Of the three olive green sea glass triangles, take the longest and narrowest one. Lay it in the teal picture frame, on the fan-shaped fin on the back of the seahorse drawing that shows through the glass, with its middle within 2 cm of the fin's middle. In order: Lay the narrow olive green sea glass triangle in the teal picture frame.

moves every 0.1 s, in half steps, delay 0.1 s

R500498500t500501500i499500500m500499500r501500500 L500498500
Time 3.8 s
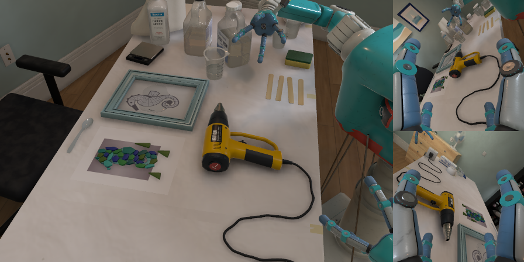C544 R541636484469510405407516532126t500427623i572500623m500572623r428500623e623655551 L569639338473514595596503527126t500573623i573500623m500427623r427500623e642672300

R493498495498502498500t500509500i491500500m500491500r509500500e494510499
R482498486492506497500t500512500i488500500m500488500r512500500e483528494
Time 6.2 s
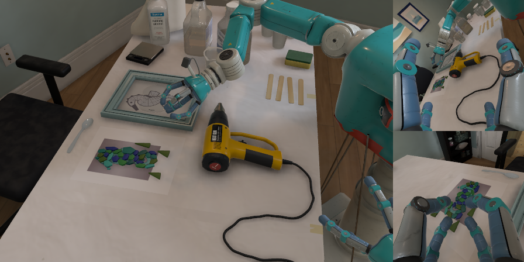C544 R474661434419539455503578563034t500476623i523500623m500523623r477500623e541631528 L569639338473514595596503527126t500573623i573500623m500427623r427500623e642672300

R486518485513524470500
R491516487513524472500
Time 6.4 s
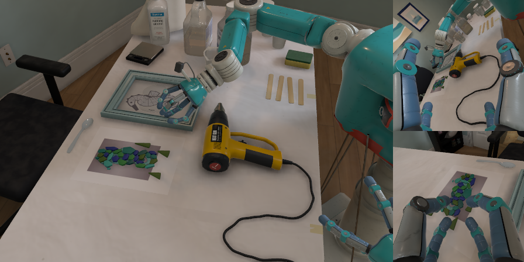C544 R472664433421550464517574566036t500475623i524500623m500524623r476500623e537633523 L569639338473514595596503527126t500573623i573500623m500427623r427500623e642672300

R491514487513524474500
R491510489513526476500
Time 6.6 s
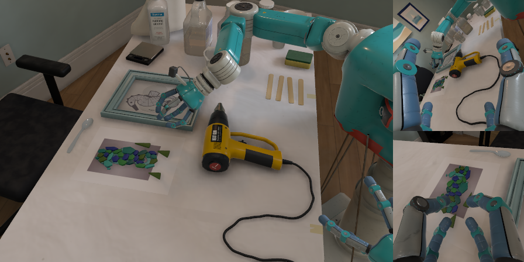C544 R471666431424559474530568567036t500475623i524500623m500524623r476500623e532636517 L569639338473514595596503527126t500573623i573500623m500427623r427500623e642672300

R493510489513526476500
R495510491513526476500
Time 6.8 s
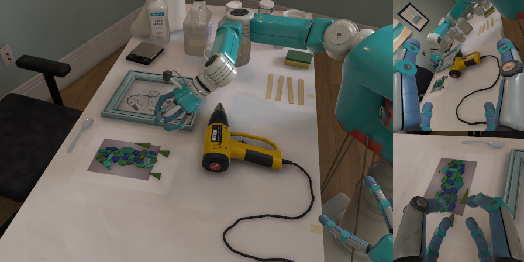C544 R470668430428567485543561567036t500475623i524500623m500524623r476500623e529637510 L569639338473514595596503527126t500573623i573500623m500427623r427500623e642672300

R495508491511528477500
R497506490512526481500
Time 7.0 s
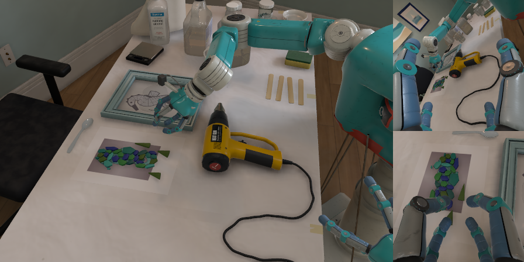C544 R469670429433574495554553565036t500475623i524500623m500524623r476500623e526639503 L569639338473514595596503527126t500573623i573500623m500427623r427500623e642672300

R499504492510522483500
R500502496507516487500
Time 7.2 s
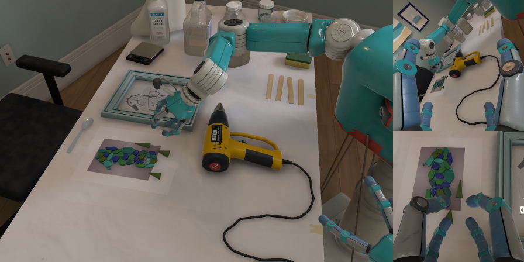C544 R469671428439579505564546561036t500475623i524500623m500524623r476500623e523639497 L569639338473514595596503527126t500573623i573500623m500427623r427500623e642672300

R500500498505512491500
hold
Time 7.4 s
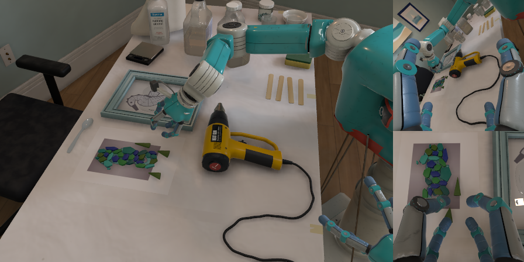C544 R469671428443581510569542559036t500475623i524500623m500524623r476500623e522639492 L569639338473514595596503527126t500573623i573500623m500427623r427500623e642672300

hold
R500498502500500500500
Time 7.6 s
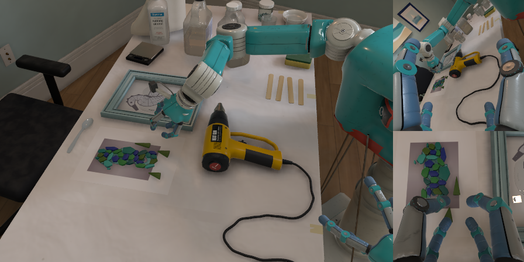C544 R469671428444582511571541558036t500475623i524500623m500524623r476500623e522639490 L569639338473514595596503527126t500573623i573500623m500427623r427500623e642672300

hold
Rt500503499i498500500m500498500r502500500
